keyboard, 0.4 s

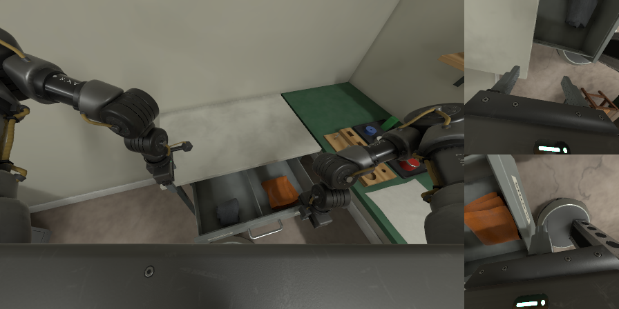R 279 630 147, 2 100 -5, 26 -5 -96, 0. L -209 501 249, 0 100 0, 26 0 -96, 84. Base. Head 0 55. Camera 1423, 0 82 57, 100 0 0

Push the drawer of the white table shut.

R> a19 f49 i2
